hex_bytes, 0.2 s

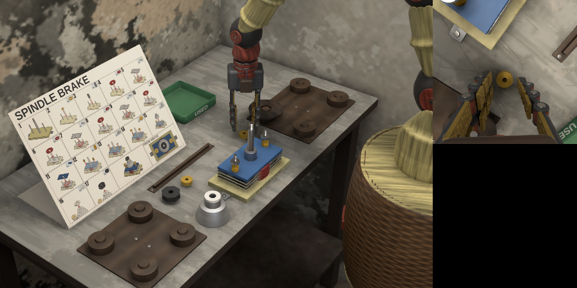R 68 1025 1520, 0 100 0, -100 0 -4, 40. Base. Camera 1072, 0 58 81, 100 1 0

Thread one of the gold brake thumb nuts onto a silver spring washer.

8087FC86E800800800B1E800800800
